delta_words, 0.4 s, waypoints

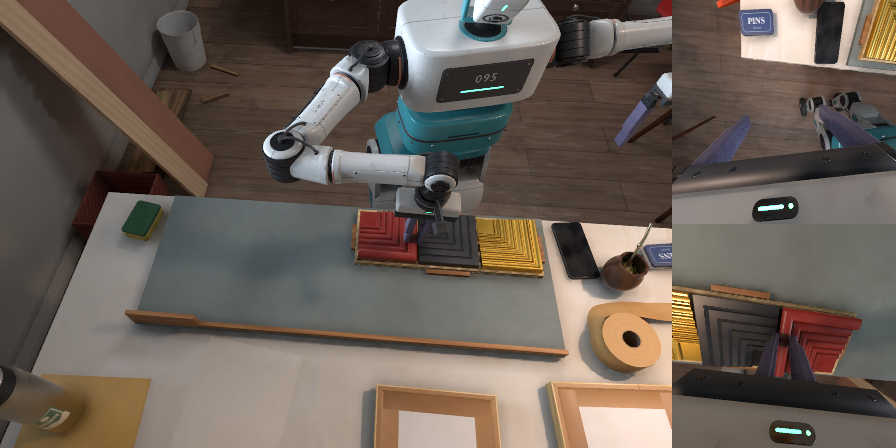R 176 912 530, -5 100 5, -100 -6 8, 19. L 706 764 705, 0 100 0, -99 0 -17, 128. Base. Camera 975, -1 85 53, 100 1 0

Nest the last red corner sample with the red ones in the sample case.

R down 3 tipnear 2 tipright 2 close 8 L right 0 B500500500
